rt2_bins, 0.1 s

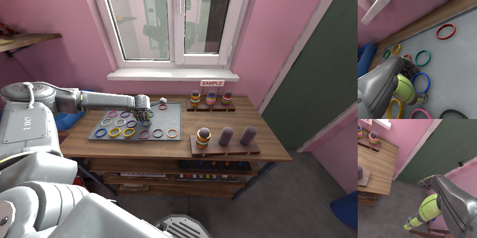R 451 -384 354, 0 0 -100, 100 0 0, 96, tips 15 -12 123, 21 106 124, 4 106 125, -13 107 122, -28 104 102. L 485 401 21, -1 0 -100, -64 -77 1, 56, tips 15 -9 125, 21 -80 126, 4 -80 125, -12 -76 121, -28 -73 109. Base. Head 23 43. Camera 98 32 510, 67 28 -68, 39 -92 0

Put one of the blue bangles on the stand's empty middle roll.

0 128 128 128 128 128 128 0 128 128 128 128 128 128 128 128 128 128 128 128 128 128 128 127 120 138 128 128 128 148 128 124 128 128 129 128 128 130 128 127 127 128 128 125 128 128 128 128 128 128
